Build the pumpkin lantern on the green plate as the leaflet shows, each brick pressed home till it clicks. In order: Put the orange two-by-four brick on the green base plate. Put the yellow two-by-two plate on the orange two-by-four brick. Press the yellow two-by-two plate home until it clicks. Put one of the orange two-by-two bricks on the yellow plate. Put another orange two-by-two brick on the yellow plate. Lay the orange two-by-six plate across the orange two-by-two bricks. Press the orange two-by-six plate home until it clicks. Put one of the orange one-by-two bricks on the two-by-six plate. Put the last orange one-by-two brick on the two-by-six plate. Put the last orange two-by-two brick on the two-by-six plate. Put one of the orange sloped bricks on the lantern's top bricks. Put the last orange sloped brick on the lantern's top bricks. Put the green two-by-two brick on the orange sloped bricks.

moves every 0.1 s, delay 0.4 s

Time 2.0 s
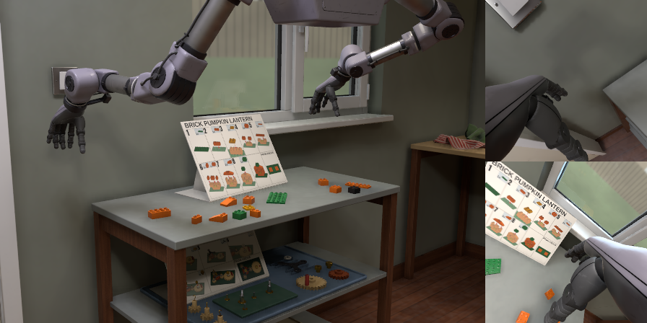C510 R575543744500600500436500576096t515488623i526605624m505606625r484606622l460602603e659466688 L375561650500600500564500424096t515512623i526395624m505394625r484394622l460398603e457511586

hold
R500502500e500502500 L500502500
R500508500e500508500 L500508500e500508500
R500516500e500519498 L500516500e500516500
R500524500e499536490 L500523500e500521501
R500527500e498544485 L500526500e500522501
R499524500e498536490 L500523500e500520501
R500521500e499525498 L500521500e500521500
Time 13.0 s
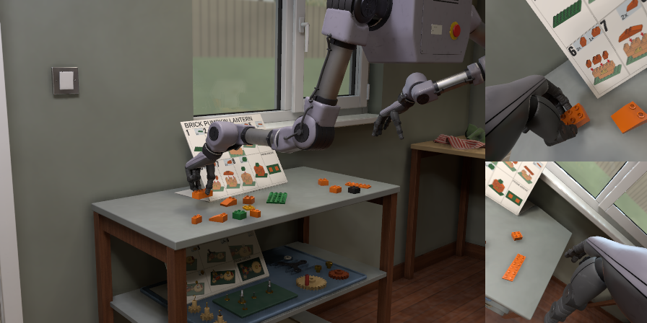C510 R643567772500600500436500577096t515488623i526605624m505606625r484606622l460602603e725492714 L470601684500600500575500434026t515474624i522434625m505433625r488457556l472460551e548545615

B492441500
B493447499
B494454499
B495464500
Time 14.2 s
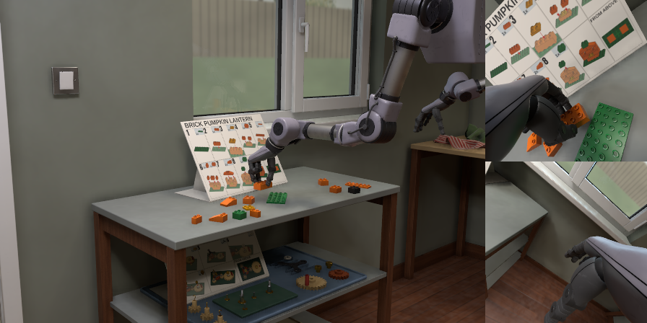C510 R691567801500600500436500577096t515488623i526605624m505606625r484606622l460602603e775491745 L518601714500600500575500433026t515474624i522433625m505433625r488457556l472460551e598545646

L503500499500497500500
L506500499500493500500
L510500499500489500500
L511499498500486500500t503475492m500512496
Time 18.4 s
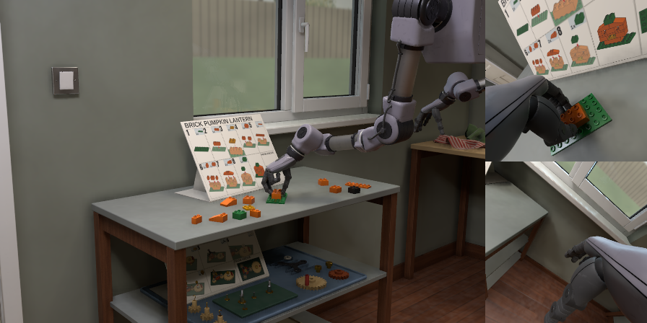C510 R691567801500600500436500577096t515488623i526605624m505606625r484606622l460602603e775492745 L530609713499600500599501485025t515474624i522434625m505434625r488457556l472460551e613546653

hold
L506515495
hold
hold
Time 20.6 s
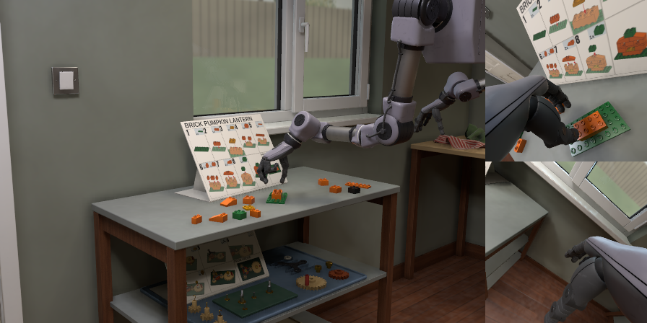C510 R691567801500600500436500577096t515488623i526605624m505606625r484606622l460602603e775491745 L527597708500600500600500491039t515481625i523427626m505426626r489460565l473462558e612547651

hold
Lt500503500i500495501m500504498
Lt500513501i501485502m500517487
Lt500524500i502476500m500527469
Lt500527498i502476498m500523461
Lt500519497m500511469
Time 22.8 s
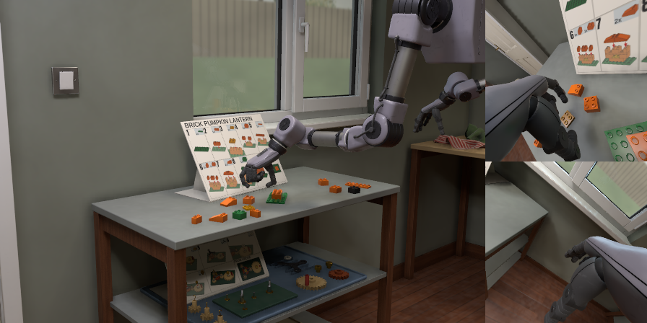C510 R691567801500600500436500577096t515488623i526605624m505606625r484606622l460602603e775491745 L512601686500600500599500512032t515485611i524421613m505456574r489460566l473462559e600546637

Lt500490497i499510495m500500498r500500497l500500498
Lt500501499i500500499m500500501r500499500l500499500
Lr500500501l500500501
Lt500506501
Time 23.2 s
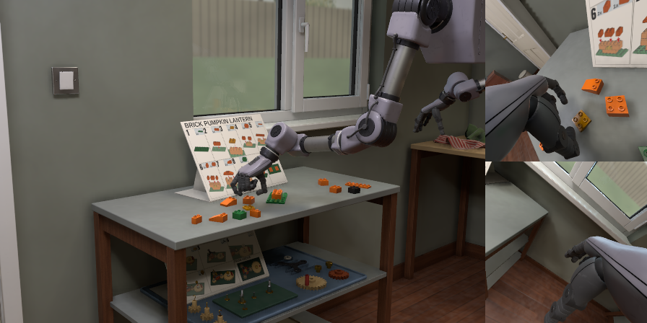C510 R691567801500600500436500577096t515488623i526605624m505606625r484606622l460602603e775492745 L506605677501600500598499521026t516482609i523425611m505457573r489460566l473462559e595545633

L501500500500499500500
L501501501500496500500
L500502502500493500500
L499502503500488500500
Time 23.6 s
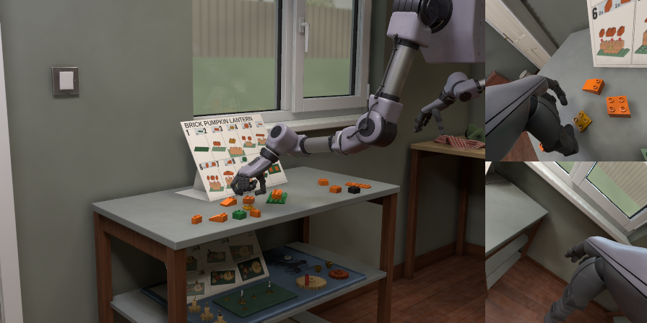C510 R691567801500600500436500577096t515488623i526605624m505606625r484606622l460602603e775492745 L506606677500600500598500521024t516481608i523427609m505457574r489460565l473462559e595545633

L499502503500485500500
L500503503500483500500
L501505503499482500500
L500508503499485500500
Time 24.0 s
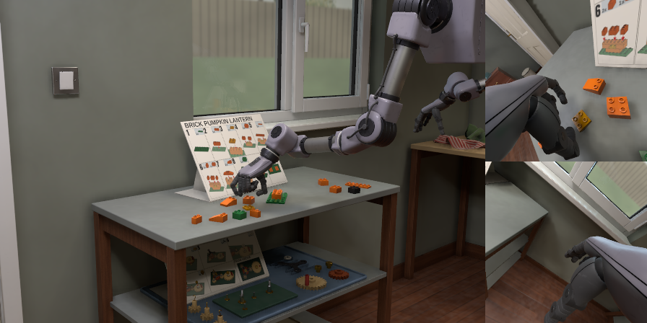C510 R691567801500600500436500577096t515488623i526605624m505606625r484606622l460602603e775492745 L506606677500600500596500527027t515483608i523425609m505457575r489460566l473463560e595545635

L500511502500489500500
L500517501500494500500
L500519500
L501516500
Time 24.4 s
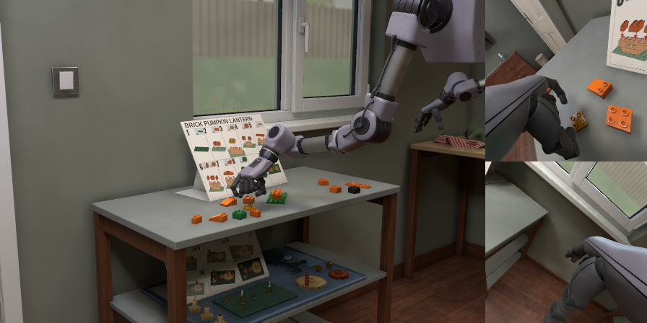C510 R691567801500600500436500577096t515488623i526605624m505606625r484606622l460602603e775492745 L506608679500600500587500549027t515483608i523425609m505457575r489460566l473463560e593544643

L500510500
L500505500
hold
hold
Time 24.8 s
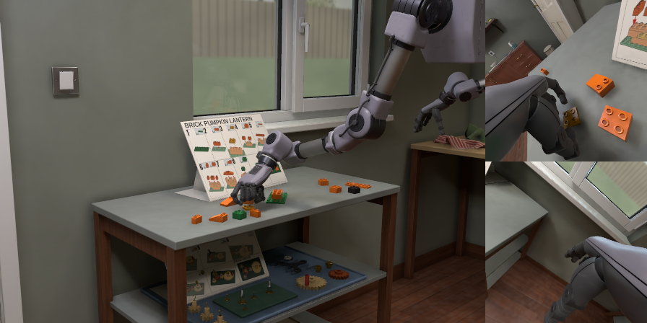C510 R691567801500600500436500577096t515488623i526605624m505606625r484606622l460602603e775492745 L506614679500600500581500558027t515483608i523425609m505457575r489460566l473463560e591543648

hold
hold
L500501500
hold
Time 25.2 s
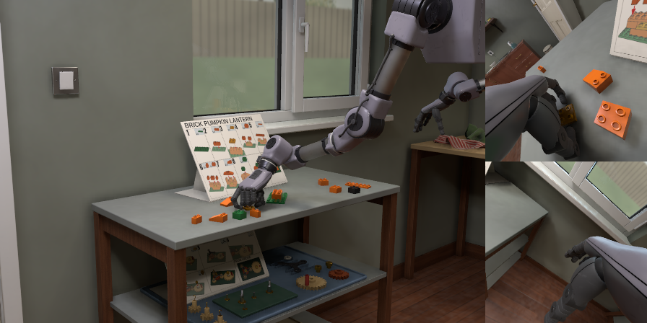C510 R691567801500600500436500577096t515488623i526605624m505606625r484606622l460602603e775492745 L506617679500600500581500558027t515483608i523425609m505457575r489460566l473463560e590542650

L500501500
hold
Li500499501
Lt500497500i500501500
Lt500493500i500504500
Li500505500
L500501500
Li500504500
Li500504500
Lt500499500i500504500
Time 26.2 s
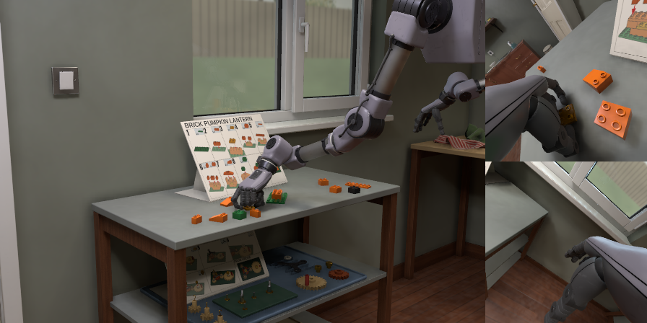C510 R691567801500600500436500577096t515488623i526605624m505606625r484606622l460602603e775492745 L506617679500600500581500558022t515479608i523427609m505457575r489460566l473463560e590542650

Lt500501500i500500501
Lt501494499i500506498m500500498r500500499l500500499
Lt501486496i499513494m500500497r500500497l500500497
Lt502481493i499517491m500500497
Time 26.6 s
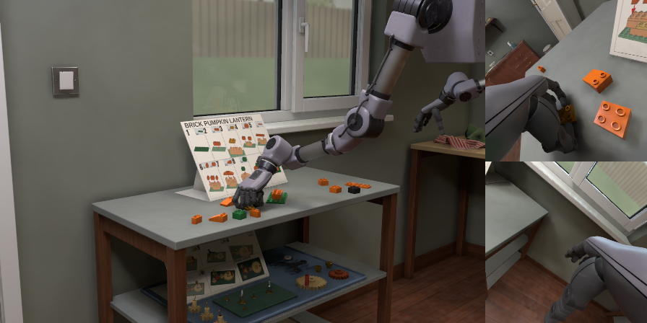C510 R691567801500600500436500577096t515488623i526605624m505606625r484606622l460602603e775492745 L506617679500600500581500558016t515476608i523433609m505457575r489460566l473463560e590542650

Lm500500497r500500497l500500497
Lt503480492i499519490m500500497r500500497
Lm500500497r500500497l500500498
Lm500500497r500500497l500500498
Lm500500497r500499497l500499498
L500497499
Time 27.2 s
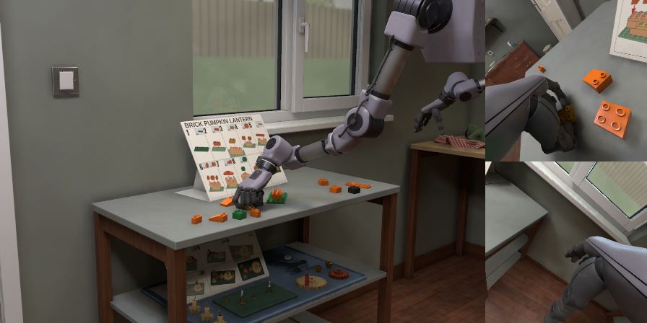C510 R691567801500600500436500577096t515488623i526605624m505606625r484606622l460602603e775492745 L506617679500600500581500558014t515474608i523434609m505457571r489460563l473463557e590542650

L500492499m500500497r500499498l500499498
L500486500
L501482502
L505479508500504499500t503480491m500499498r500499499l500499499
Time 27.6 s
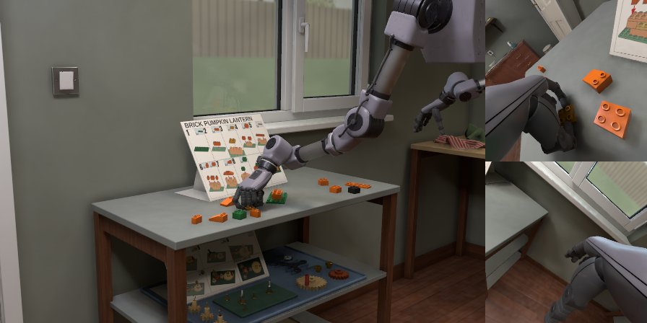C510 R691567801500600500436500577096t515488623i526605624m505606625r484606622l460602603e775492745 L506617679500600500581500558014t515474608i523434609m505457567r489460559l473462554e590542650

L511479515500510498500
L518484524500514498500
L523491530500516499500
L524495531500516499500
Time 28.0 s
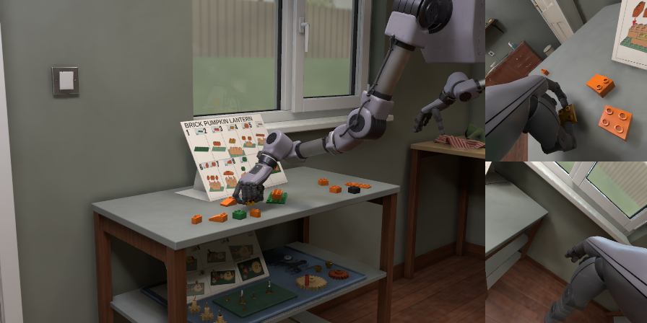C510 R691567801500600500436500577096t515488623i526605624m505606625r484606622l460602603e775491745 L506612679500600500581500558014t515474609i523434609m505457564r488459557l473461552e591543648

L524497531500517499500
L524498532501517499500
L524499531501516499500
L523501530501516499500
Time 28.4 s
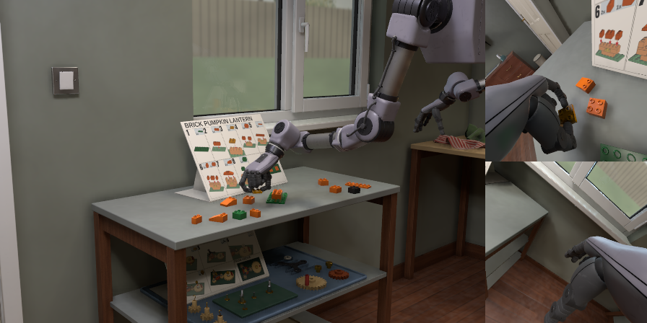C510 R691567801500600500436500577096t515488623i526605624m505606625r484606622l460602603e775492745 L513605689502600500591499542015t515474609i523434609m505456563r488458556l472461551e598545648

L521503528501514499500
L515505520500510499500
L509507513500507499500
L504505506501504499500
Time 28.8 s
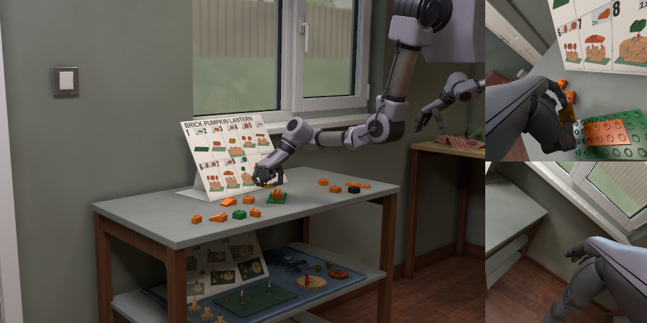C510 R691567801500600500436500577096t515488623i526605624m505606625r484606622l460602603e775492745 L524604702503600499598497519015t515474609i523434609m505456563r488458556l472461551e607546652

hold
hold
L499500500
hold
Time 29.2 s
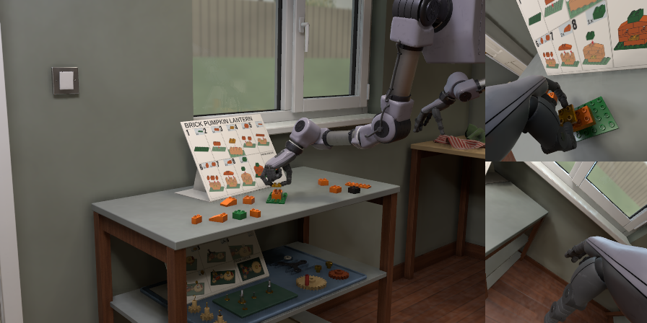C510 R691567801500600500436500577096t515488623i526605624m505606625r484606622l460602603e775492745 L530606711504600498600496502015t515474609i523434609m505456563r488458556l472461551e612545656

hold
L500503500500499500500
L500506500500498500500
L500506500
L500505499
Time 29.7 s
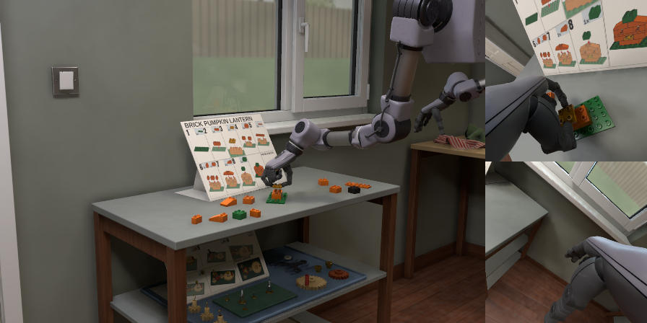C510 R691567801500600500436500577096t515488623i526605624m505606625r484606622l460602603e775492745 L531606712505600499600495501015t515474609i523434609m505456563r488458556l472461551e612545656

L500504499
L500504500
L500503500
hold
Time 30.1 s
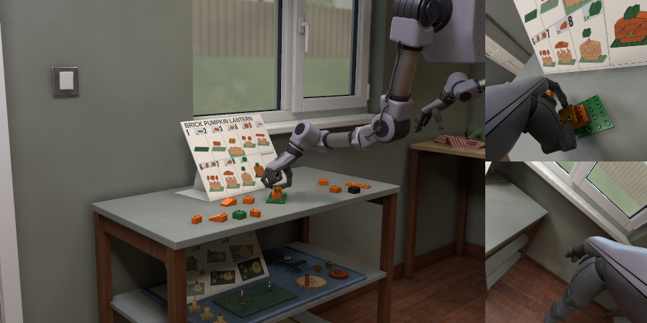C510 R691567801500600500436500577096t515488623i526605624m505606625r484606622l460602603e775492745 L531608712505600499600495503015t515474609i523434609m505456563r488458556l472461551e611545657

L499501500
hold
L500500499
L501500498
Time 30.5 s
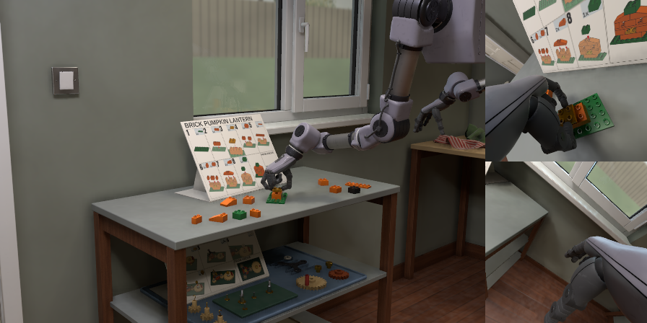C510 R691567801500600500436500577096t515488623i526605624m505606625r484606622l460602603e775492745 L531610712505600499600495503015t515474609i523434609m505456563r488458556l472461551e611545657

L502500499
L502501501
L501501503
hold
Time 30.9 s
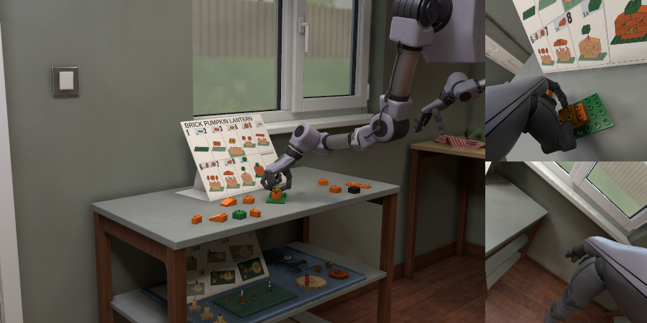C510 R691567801500600500436500577096t515488623i526605624m505606625r484606622l460602603e775492745 L530610712505600499600495503015t515474609i523434609m505456563r488458556l472461551e611545657

L500502500
L500503498
hold
hold
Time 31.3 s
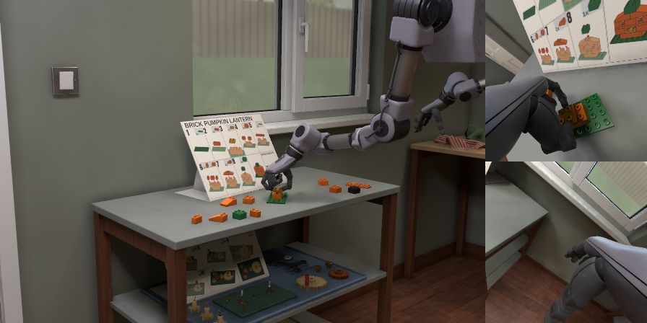C510 R691567801500600500436500577096t515488623i526605624m505606625r484606622l460602603e775492745 L531610712505600499600495503015t515474609i523434609m505456563r488458556l472461551e611545657

L500502499t502489496i499510496
L500501499t500501500i500501500
Li500499500
L500501499t500501500
Lt500501500i500499500
Li500499500
Lt500505501i501495500m500500501
L500498500t500508502i501492500m500501505r500501505l500501504
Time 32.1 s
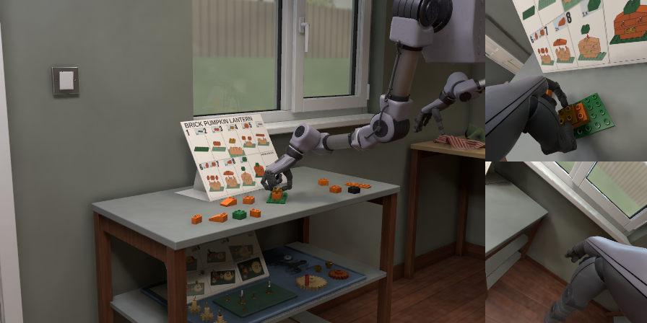C510 R691567801500600500436500577096t515488623i526605624m505606625r484606622l460602603e775492745 L531610712505600500600495503017t515476609i523433609m505456563r488458556l472461551e611545657

L500491500t501505500i501495500m500501506r500502506l501502505
L501483500499501500500t501501499m500500506r500502506l500502505
L508480498498504501500m500500506r500501505l500501504
L515480497498508502500m500500505l500500503
L521485495498510502500r500500502
L523490495498510502500
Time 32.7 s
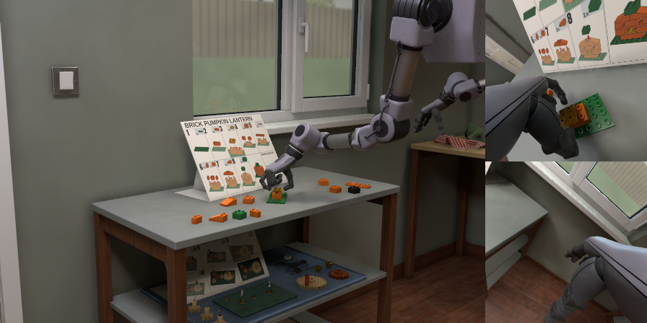C510 R691567801500600500436500577096t515488623i526605624m505606625r484606622l460602603e775492745 L531608712505600499600495503027t515483610i523425609m505457567r489459560l473462555e611545657

L519494495498508502500m500500501r500500501
L513497496498505502500
L506499498
hold
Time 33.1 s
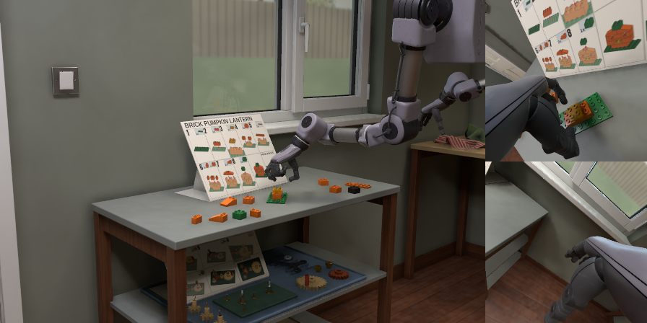C510 R691567801500600500436500577096t515488623i526605624m505606625r484606622l460602603e775491745 L536600710502600496600498493026t515482609i523425609m505457573r489460565l473463559e619546654

hold
hold
Lt500500501i500499502m500500501
Lt500504508i500493510m500499512
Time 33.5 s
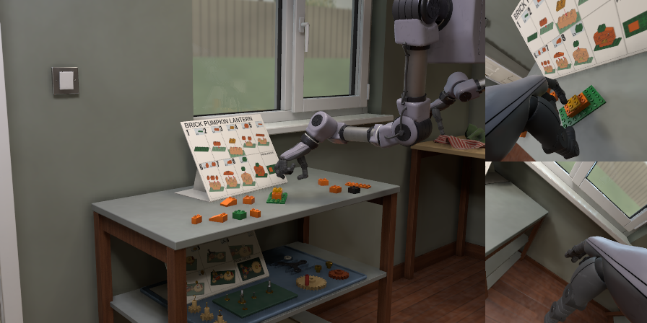C510 R691567801500600500436500577096t515488623i526605624m505606625r484606622l460602603e775491745 L542599708499600494599500485026t515482609i523425609m505457574r489460566l473463559e626546652

Lt500514514i501481515m500485535
Lt500525513i502476512m500463546
Lt500523506i502482504m500443534
Lm500455514
Lt500506498i500496498m500474501
Lt500503499
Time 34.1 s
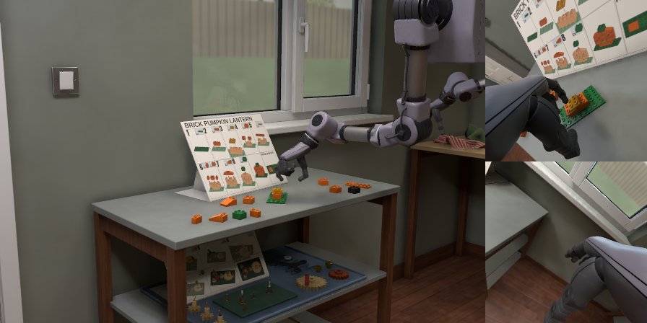C510 R691567801500600500436500577096t515488623i526605624m505606625r484606622l460602603e775492745 L542599708499600494599500485038t515488618i524415621m505455592r489460566l473463559e626546652

hold
hold
Lm500499500
hold
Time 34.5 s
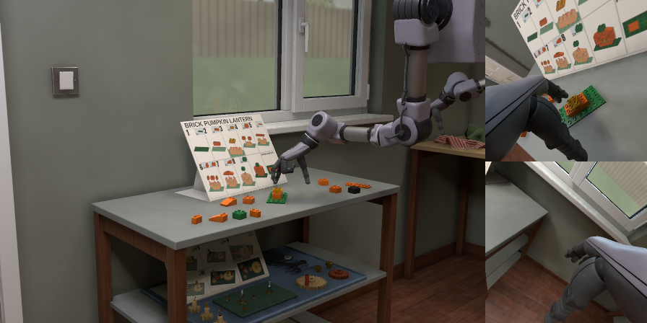C510 R691567801500600500436500577096t515488623i526605624m505606625r484606622l460602603e775492745 L542599708499600494599500485096t515510624i525400626m505397626r489460566l473463559e626546652

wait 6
Lt500497501i500498499m500501500
L499502501498500501500t500491501i500501500m500504500
L499504501496500501500t500491501i500504500m500508500
L500506501t500493500i500505499m500510500
L500506500m500505500
L500505500t500497500i500497498m500501500
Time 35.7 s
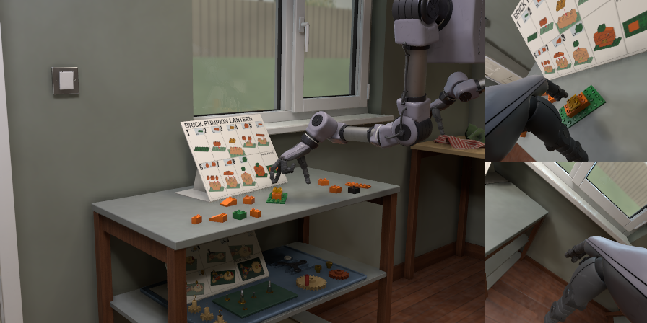C510 R691567801500600500436500577096t515488623i526605624m505606625r484606622l460602603e775492745 L542599708499600493599500485096t515510623i525400626m505394625r489460566l473463559e626546652

L500504500t500492501i500496500m500505500r500499499
L500504500t500500501i500501500m500502500r500499500
L500505500t500502500
L500505500r500500501
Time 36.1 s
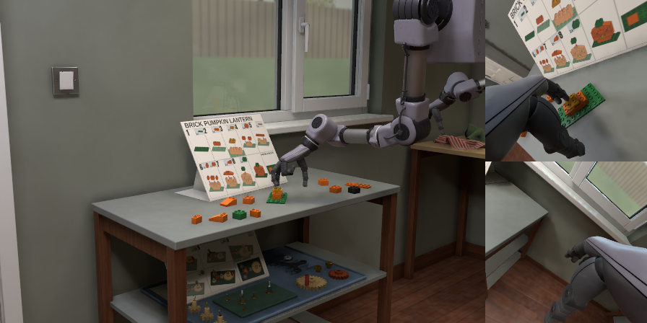C510 R691567801500600500436500577096t515488623i526605624m505606625r484606622l460602603e775492745 L542601708498600490599500485081t515501624i525406626m505404625r489460566l473463559e625546653

L500505500
L501507499
L502509498
L504511496
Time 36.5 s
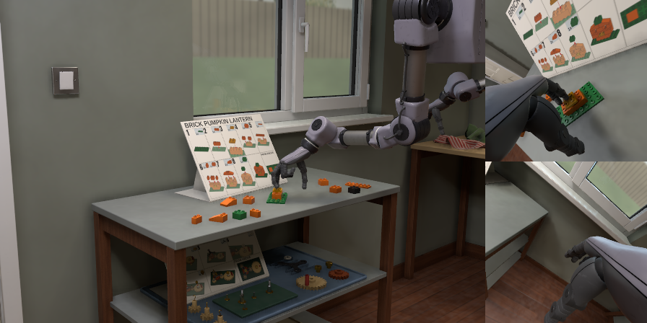C510 R691567801500600500436500577096t515488623i526605624m505606625r484606622l460602603e775492745 L542603709498600490599500485079t515500625i525406626m505406625r489459566l473463559e625546653

L505513495i500499500
hold
L504511496498500497500
hold
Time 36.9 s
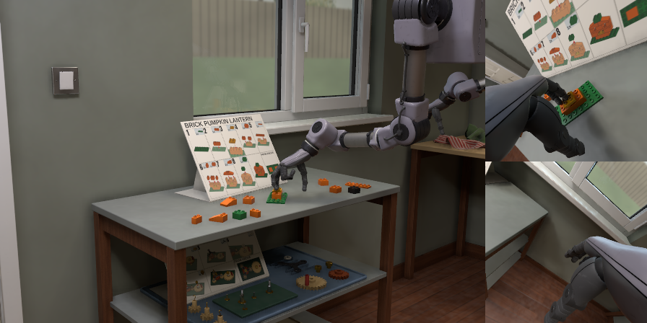C510 R691567801500600500436500577096t515488623i526605624m505606625r484606622l460602603e775491745 L542605709497600491599502485080t515501624i525406626m505406625r489460566l473463559e625546652

hold
L502507498
L500503499i500501500
L499499500
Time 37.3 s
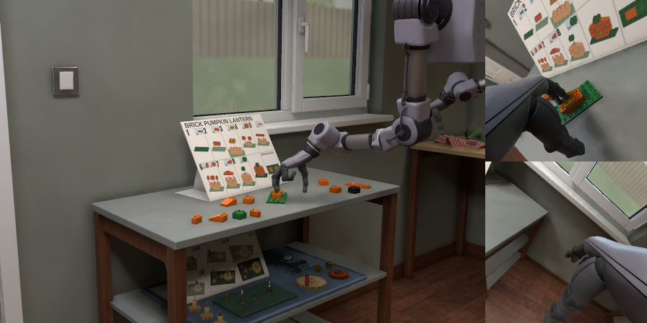C510 R691567801500600500436500577096t515488623i526605624m505606625r484606622l460602603e775492745 L542605708495600492599504484080t515501624i525405625m505406625r489460566l473463559e626546651

L498495501t500498500i500502500m500502500
L499490500499501498500t500495500i500505500m500505500
L501486499500504498500t500492500i499508500m500509500
L505489495500508498500t500490500i499510500m500510500
L507493491501512499500t500489500i499510500m500511500
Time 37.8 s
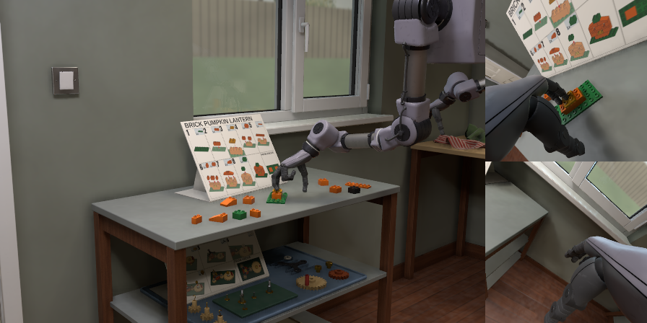C510 R691567801500600500436500577096t515488623i526605624m505606625r484606622l460602603e775492745 L542605708497600491599502484080t515501624i525406625m505406625r489460566l473463559e625546652

L509496488501515499500t500489500m500506500
L509497487501516498500t500491499i500505500m500505499r500500499
L509499488502516498500t500502500i500501500m500501500r500501500
L509500488502516499500t500501500i500503500m500503500
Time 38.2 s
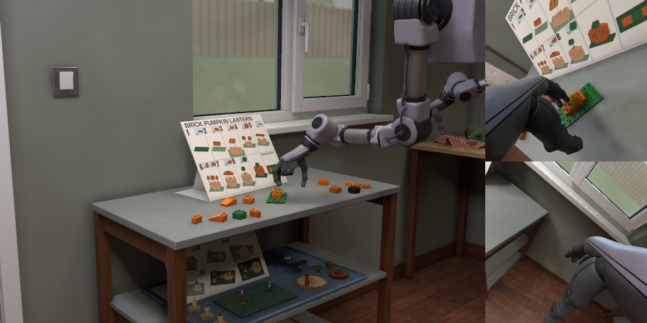C510 R691567801500600500436500577096t515488623i526605624m505606625r484606622l460602603e775491745 L543600708499600491598499478063t515493624i524414625m505414625r489460566l473463559e626546651

L509501488502516499500t500496500i500503500m500502500
L508502489502516498500t501479496i499510499m500508498r500499498l500500498
L506503490503514498500t500499500i500501500m500501500r500499500l500500501
L505503491503511499500m500499501l500500501
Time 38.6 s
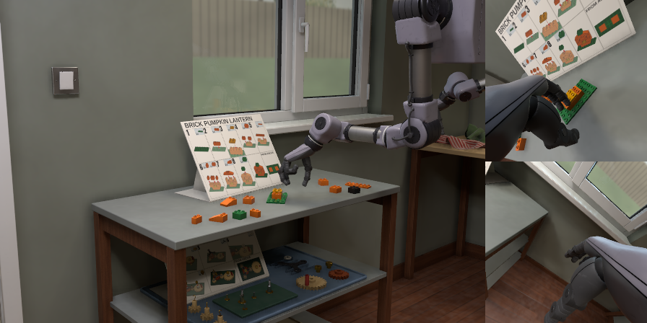C510 R691567801500600500436500577096t515488623i526605624m505606625r484606622l460602603e775491745 L547599703499600493590498456046t515483624i523422625m505422625r489460566l473463559e630547642

L504503493503508499500r500500501
L504502495502506499500
hold
L501500499501501500500
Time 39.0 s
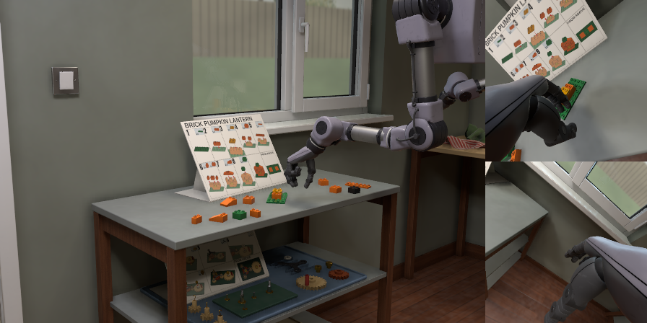C510 R691567801500600500436500577096t515488623i526605624m505606625r484606622l460602603e775491745 L550600698499600497577498436030t516472623i523428625m505427624r489460565l473463558e630547631

hold
hold
hold
B501493500
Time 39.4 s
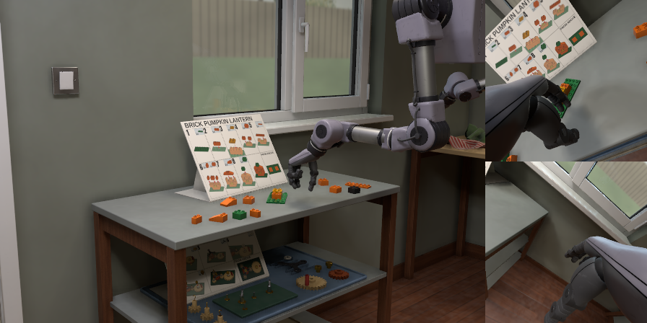C510 R691567801500600500436500577096t515488623i526605624m505606625r484606622l460602603e775491745 L552601696500600499571500430042t515482624i523425625m505425625r489460566l473463560e630547626

B504481500
B507467500
B509455500
B511446500
